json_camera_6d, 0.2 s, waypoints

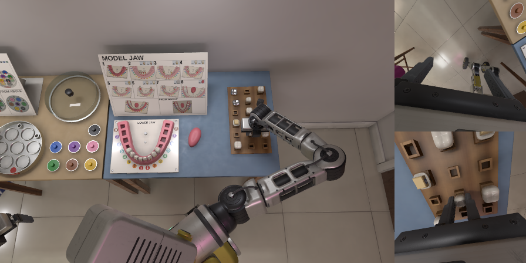R 231 6 1226, 1 32 95, 100 -2 -1, 22. L -580 315 902, 1 32 95, 79 -58 19, 110. Base. Camera 1207, -1 -32 -95
{"right": {"position": [0.231, 0.006, 1.226], "rotation": [-0.014, -0.946, 0.324, 1.000, -0.017, -0.006], "gripper": 0.022}, "left": {"position": [-0.580, 0.315, 0.902], "rotation": [-0.611, -0.748, 0.260, 0.792, -0.582, 0.187], "gripper": 0.110}, "base": [0.000, 0.000, 0.000]}

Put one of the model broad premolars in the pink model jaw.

{"right": {"position": [0.227, -0.002, 1.202], "rotation": [-0.001, -0.947, 0.322, 1.000, -0.005, -0.010], "gripper": 0.000}, "left": {"position": [-0.580, 0.315, 0.902], "rotation": [-0.611, -0.748, 0.260, 0.792, -0.582, 0.186], "gripper": 0.110}, "base": [0.000, 0.000, 0.000]}
